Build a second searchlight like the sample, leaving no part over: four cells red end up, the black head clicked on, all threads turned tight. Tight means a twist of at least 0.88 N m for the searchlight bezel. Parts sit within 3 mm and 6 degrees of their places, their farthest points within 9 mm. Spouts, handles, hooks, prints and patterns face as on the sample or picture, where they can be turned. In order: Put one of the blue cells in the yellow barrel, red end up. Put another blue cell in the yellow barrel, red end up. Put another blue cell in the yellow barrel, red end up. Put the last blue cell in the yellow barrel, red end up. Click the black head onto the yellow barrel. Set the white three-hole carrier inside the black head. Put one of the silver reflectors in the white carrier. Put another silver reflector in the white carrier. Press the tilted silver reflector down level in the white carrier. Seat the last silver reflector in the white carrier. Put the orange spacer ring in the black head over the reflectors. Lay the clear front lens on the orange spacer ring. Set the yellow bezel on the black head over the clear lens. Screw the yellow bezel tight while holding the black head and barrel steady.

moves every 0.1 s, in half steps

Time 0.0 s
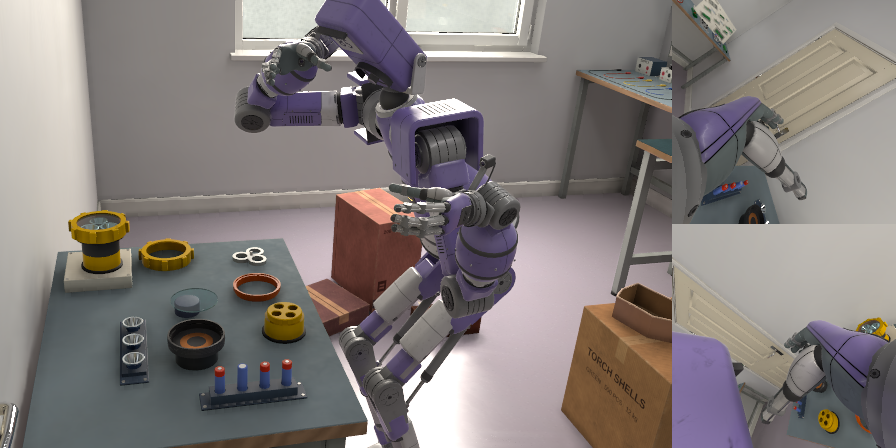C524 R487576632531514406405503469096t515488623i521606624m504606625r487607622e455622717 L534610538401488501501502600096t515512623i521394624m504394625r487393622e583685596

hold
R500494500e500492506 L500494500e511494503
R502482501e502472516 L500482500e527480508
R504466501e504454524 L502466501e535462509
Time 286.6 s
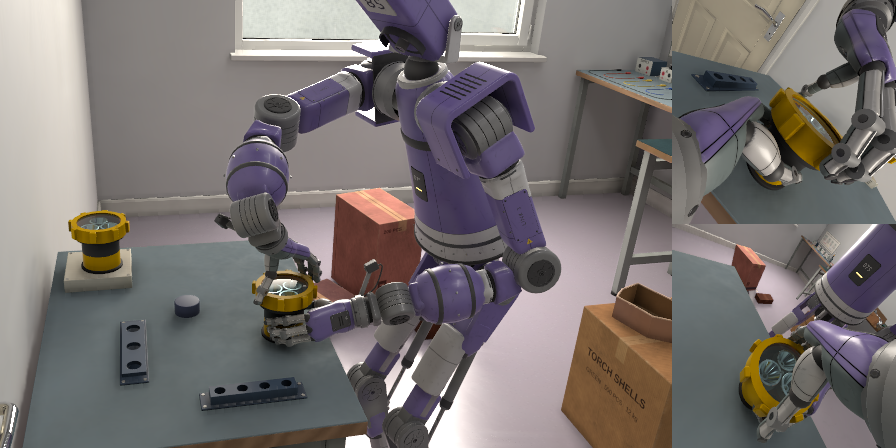C524 R486672568500600500559500581096t516472614i521615618m504617619r487616617e477601614 L487686568416528547549500587073t516495625i521408627m504408625r487408622e610658581

Ri500496503r500494504
Ri500495503m500500499r500493503
Ri500494503m500501498r500493503
Rt500506503i500495502m500495501r500496502
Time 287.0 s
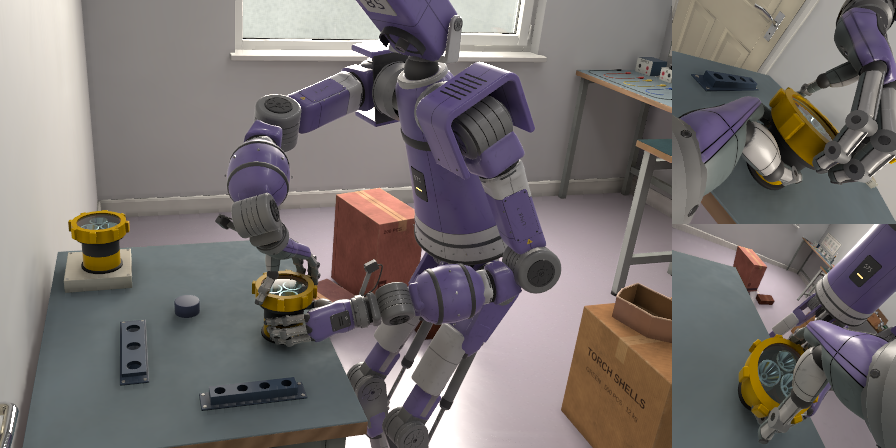C524 R486672568500600500558500581096t515472614i521612621m504616619r487608621e477601613 L487686568417528548549500587073t516495625i521408627m504408625r487408622e610658581

Rt501521509i500486504m500489504
Rt502537511i499476505m500484504
Rt503540509i499473505m500484503
Rt503538507i499474505m500481504r500499500e501488496
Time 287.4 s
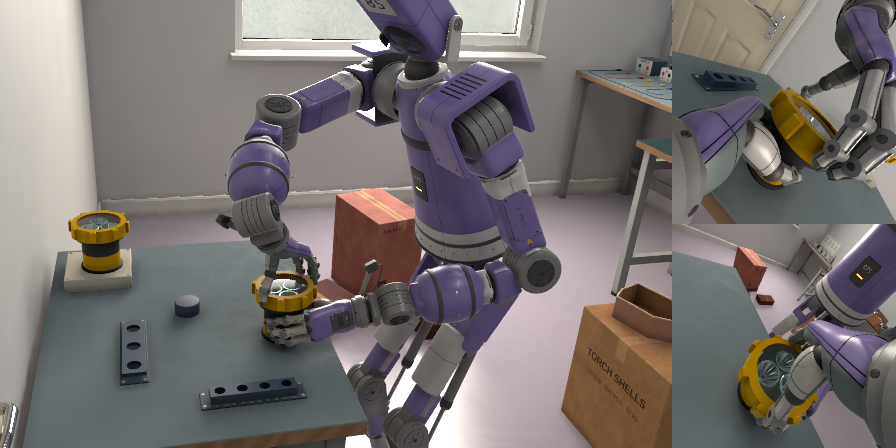C524 R487671568500600500558500581096t515483620i522607622m504613621r487608621e477601613 L487686568417528548550500587073t516495625i521407627m504408625r487408622e610658581

Rt502539505i499473505m500480503r500497500e503472489
R500504500e509464485
Rm501480503e512464484
Re516466481
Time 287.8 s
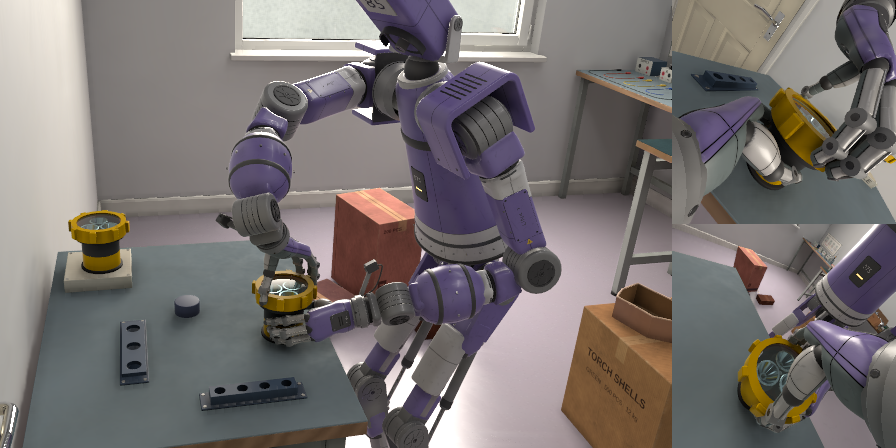C524 R487671568500600500558500581096t516484621i522607622m504614622r487605621e479594611 L487686568417528548550500587073t516495624i521407627m504408625r487408622e610658581

Re518468481
R500504500500514500500
R500506500500538500500t500537504i498471505m501479503e478508520
R501506502500568500500e449530550
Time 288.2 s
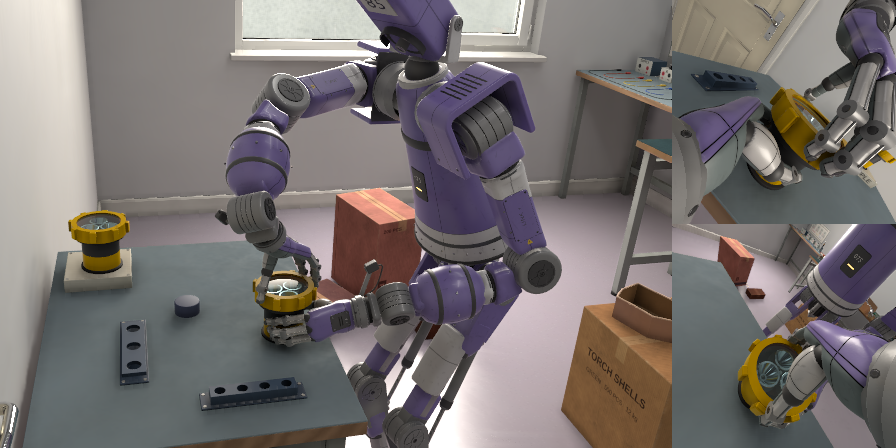C524 R486671568499600500572501569096t516484621i523608622m504615622r487605621e479590610 L487686568417528548550500587073t516495624i521407627m504408625r487408622e610658581

R501508502499590498500e431542578
R499508502499602498500e429544595
R499508502499606498500t499536504i497470505m501478503e437526599
R499508502499608498500
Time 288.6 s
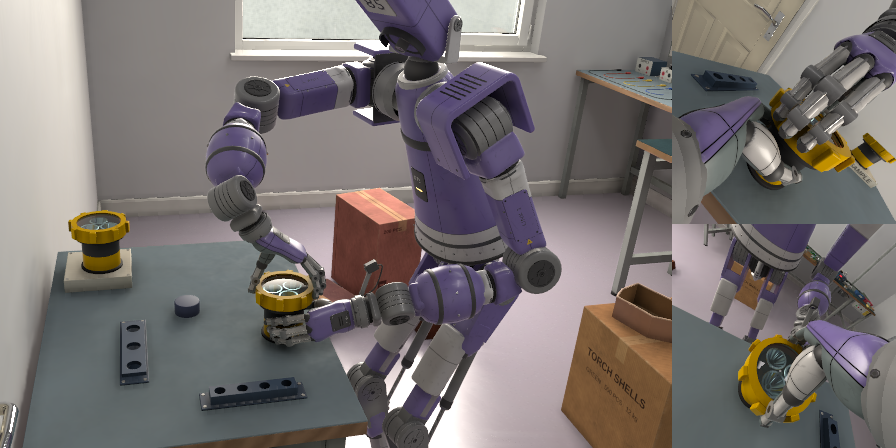C524 R486671568499600500599501514096t515484621i522609622m504615622r487605621e465596628 L487686568417528548550500587073t516495624i521407627m504408625r488408622e610658581

R501508502501608498500
R499508502499608498500
R498508501499606498500
R500508500499604498500
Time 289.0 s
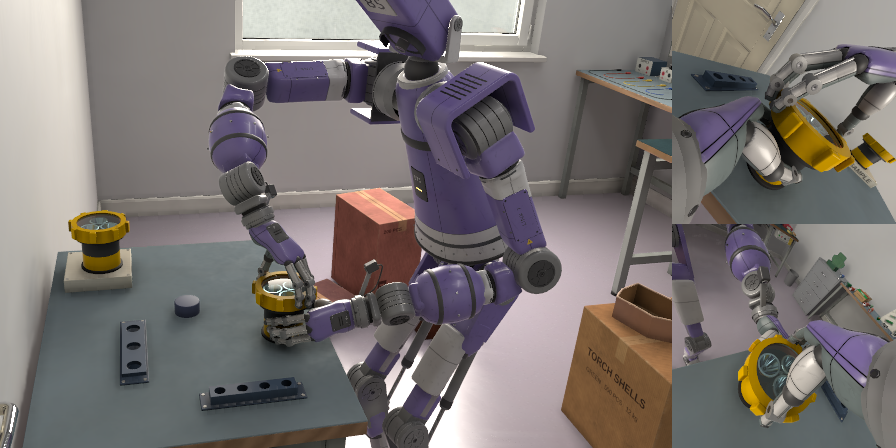C524 R486671568499600501575501433096t515484621i522609622m504615622r487605621e458589644 L487686568417528548550500587073t516495625i521407627m504408625r488408622e610658581

R502508499499596498500t499535504i497469505m502477503e517386479
R504508501499586496500
R501508502499560498500
R501506502498538499500e540450448
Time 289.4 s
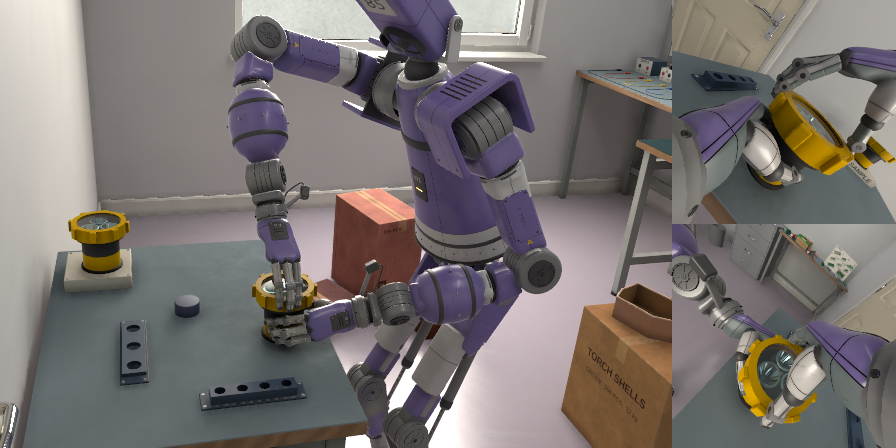C524 R487671568500600501531501405096t514483621i522608622m504614622r487605621e465565634 L487686568417528548550500587073t516495624i521407627m504408625r488408622e610658581

R499506502498528501500e517482479
R499506502500526500500t501534504i497469505
R499508502500524500500e504498493
R499508502498524501500e499504496
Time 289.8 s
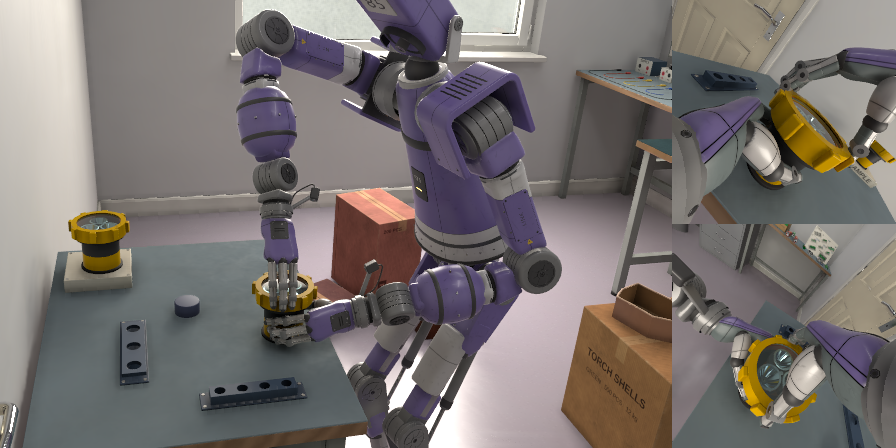C524 R487671568500600501516501401096t515483621i522608622m504614622r487605621e469561630 L487686568417528548550500587073t515495624i521407627m504408625r488408622e610658581

R499506502498524501500e499502496
R501508502500524500500
R500508500499530498500
R500506500498558499500t499533504i497468505m502477503e503510487 Li500517501
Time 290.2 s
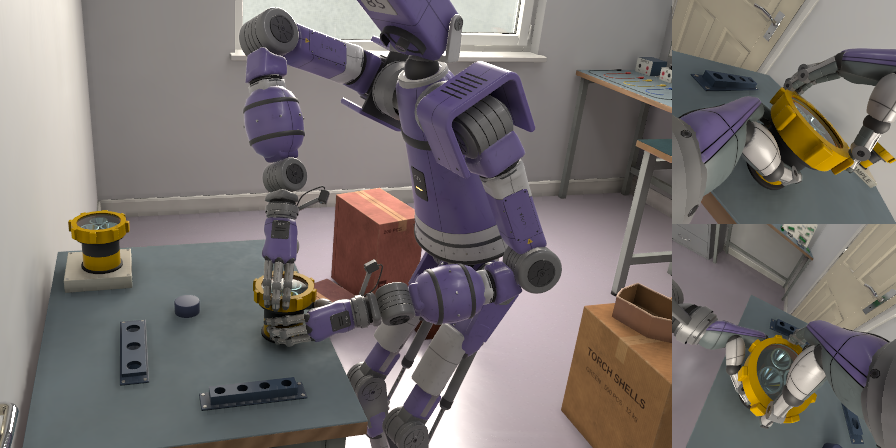C524 R486671567500600500493500400096t515483621i522608622m504614622r487605621e471560628 L487686568417528548550500587073t515495624i521407627m504408625r487408622e610658581

R500506500498588501500e492530492
R498508501498604501500e479560497
R499508502500606500500e466594505
R499508502500608500500e466626505
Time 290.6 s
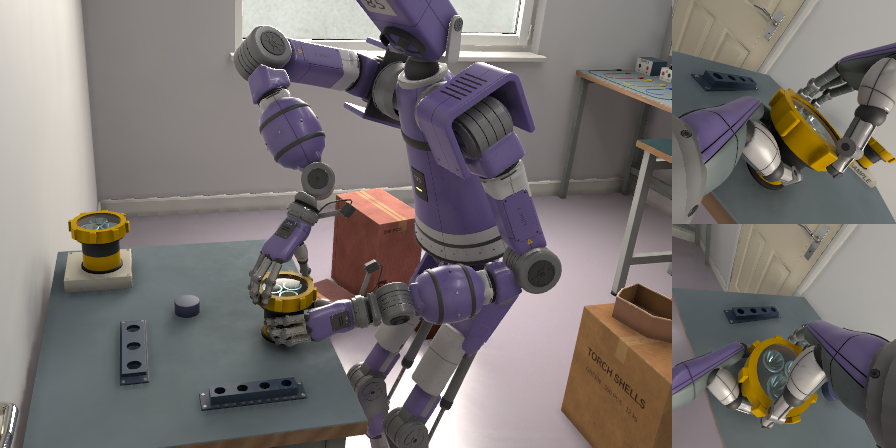C524 R486671567501600500428501430096t514483621i522608622m504614622r487605621e468570627 L487686568417528548550500587073t515495624i521407627m504408626r487408622e610658581

R501508502501610502500e481648497
R501508502501608502500t500532504i497468505e501658489
R501508502501608502500e521662486
R501508504501608502500e543652483
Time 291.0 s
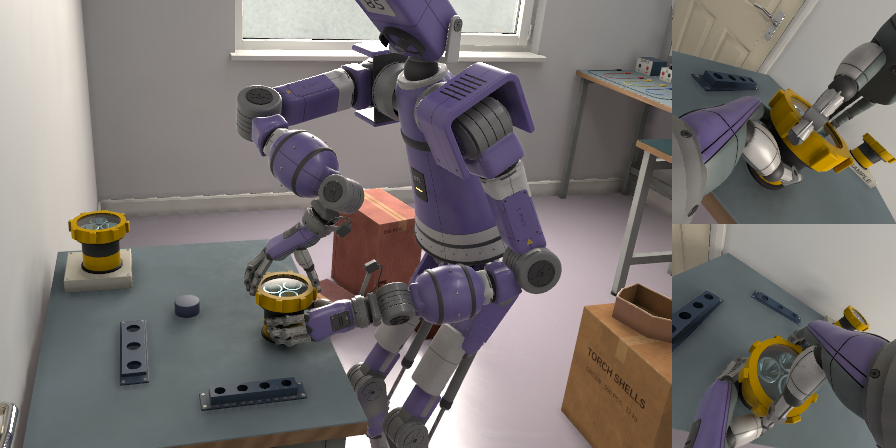C524 R486671567501600500400501501096t513483621i522608622m504614622r487605621e467600626 L487686568417528548550500587073t515495624i521407627m504408626r487408622e610658581

R501508504501608502500e552600468
R501508504502590501500t502531504i497467505m502476503e539524459
R503508503502568501500t504525505i497475505m502482503e525490462
Rt499508502i499492502m501494501e511492481
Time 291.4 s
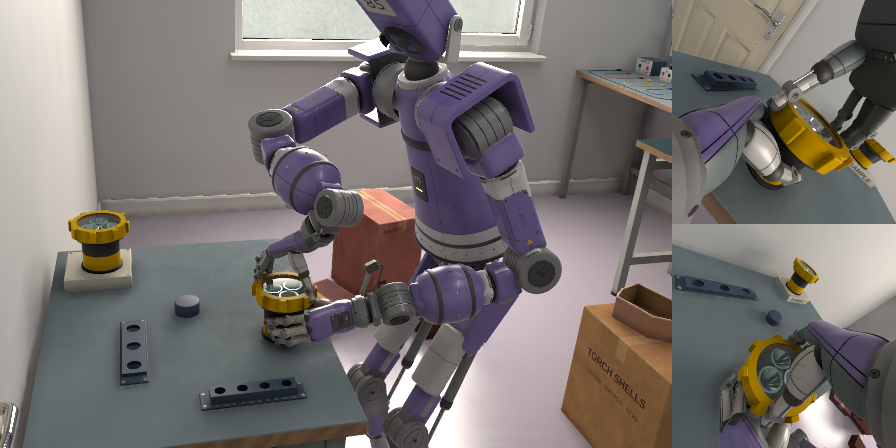C524 R486671568500600500417500555096t516483621i522608622m504614622r487605621e475610619 L487686568417528548550500587073t515495624i521407627m504408626r487408622e610658581

R501508502500508500500t499500500i500501500m500501500r500501500
R501508502500494500500t498499499i500501499m500501499r500502500
R501506502501492502500t498498499i500501500m500502499r500503500
R500506500501492502500t498499499i500500499m500502498r500503499
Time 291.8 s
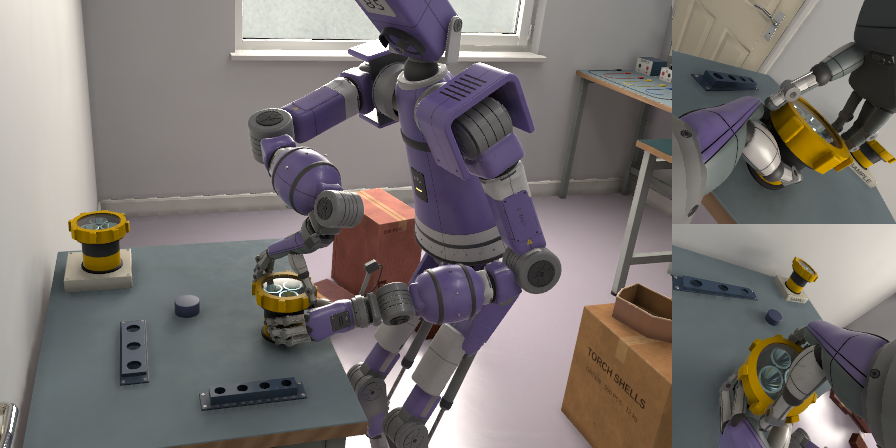C524 R486672568500600500415500553096t516480620i522612621m504617621r487607622e475610619 L487686568417528548550500587073t515495624i521407627m504408626r487408622e610658581

R502504499500492500500t498496497i500504497m500505496r500507496
R502502499502492499500t504490493i499511492m500508493r501516490e500508506
R500500500502488499500t500490492i499513490m500505495r502515490e498514509
R500502500500470500500t497495496i499507495r501512491e491518521
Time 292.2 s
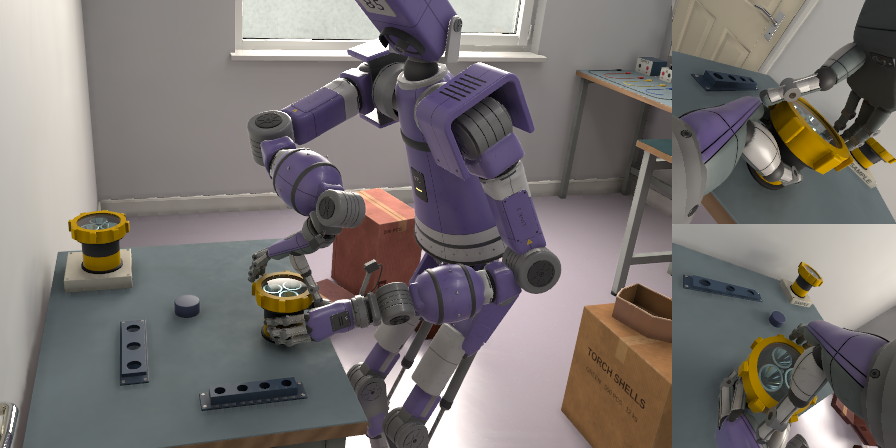C524 R486672568500600500411500546096t516470613i521623613m504623615r488621612e475611619 L487686568417528548550500587073t515495624i521407627m504408626r487408622e610658581

R501502502500448500500t498500499i500501499m500499500r500504497e482516534
R501500502500424500500t500502501i500498502r500501500
R498500501500408500500
R498500501500400500500r500499501
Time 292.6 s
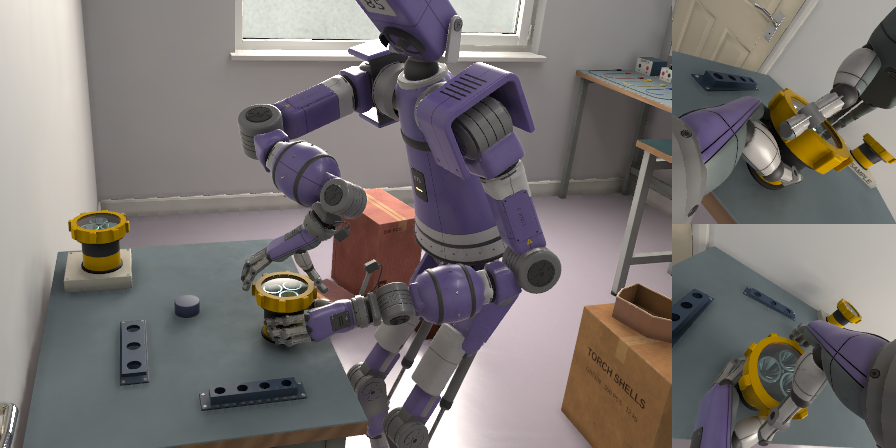C524 R486672568500600500400500499096t515470613i521622614m504622615r488624611e469610627 L487686568417528548550500587073t515495624i521407627m504408626r487408622e610658581

R500500500499396498500e453450564
R501500502499396498500t500501501
R501500502499396498500e461448572
R500502500499398498500
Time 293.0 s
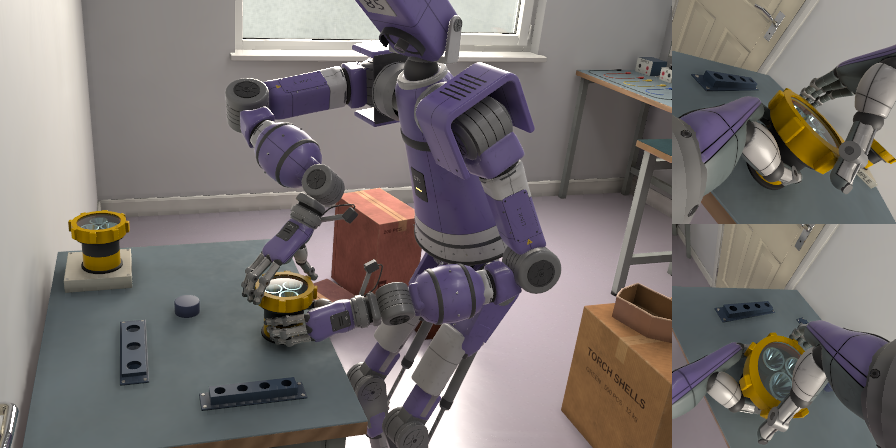C524 R487672568500600501436500423096t515471613i521622614m504622615r488623611e459600641 L487686568417528548549500587073t515495624i521407627m504408626r487408622e610658581

R498500501499398498500e476446560
R500500500499400498500
R500500500499400498500e498418509
R500500500499410498500
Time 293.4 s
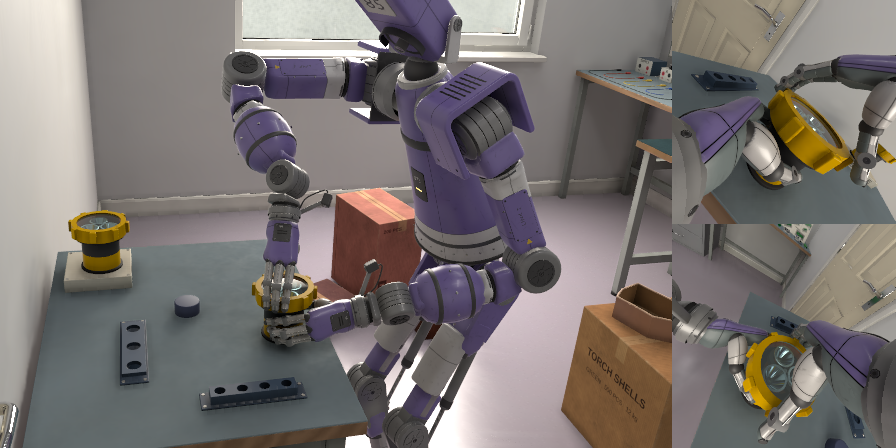C524 R487673568499600501503501400096t515472614i521622614m504622615r488623611e456587649 L487686568417528548549500587073t515495624i520407627m504408626r487408622e610658581

R499498498499422498500
R497498495498434499500e565380392
R492494494498452499500e557418415 Le499502498
R496496501502468499500e531466459
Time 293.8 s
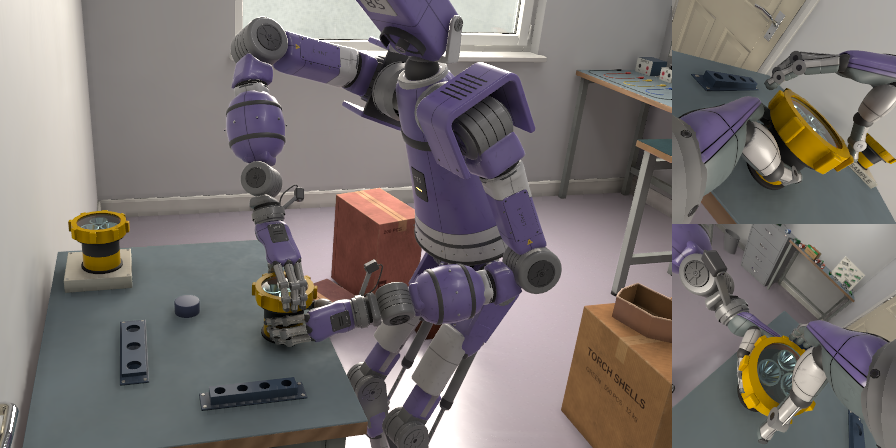C524 R487672567500600500545500411096t515472614i521622614m504622615r488623611e466566633 L487686568417528548550500587073t515495624i521407627m504408626r487408622e610658581

R499500504502476499500
R498500501500478500500e506502490
R499500498500478500500e499506498
R502500499500478500500
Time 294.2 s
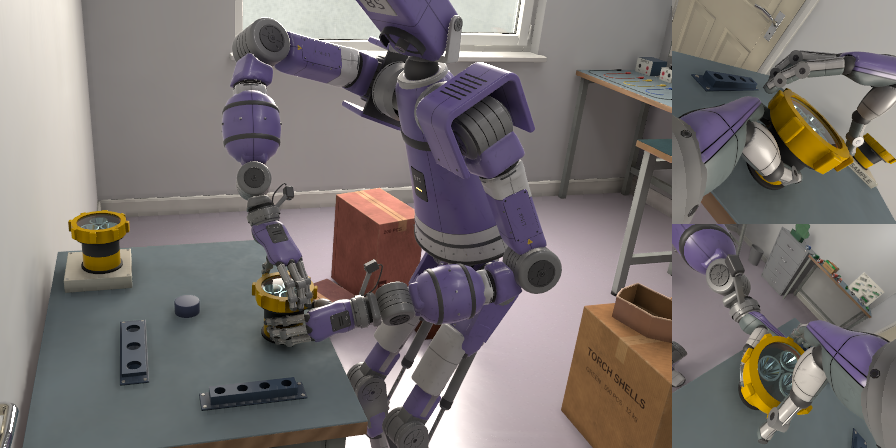C524 R486672568500600500559500419096t515472614i521622614m504622615r488623611e467566631 L487686568417528548549500587073t515495624i521407627m504408626r487408622e610658581

R500502500500476500500
R500500500500476500500e503508489
R502500499500468500500e498518492
R501500498499438498500e494538491
